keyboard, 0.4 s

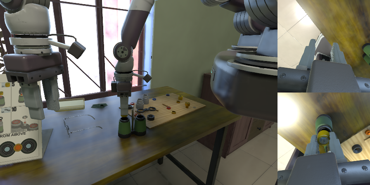R -50 269 561, 1 100 0, -10 0 99, 26. L -205 157 323, 0 100 0, 23 0 97, 36. Base. Camera 382, 1 33 94, 100 -3 0

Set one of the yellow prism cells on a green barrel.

R> d1 f1 w1 x26
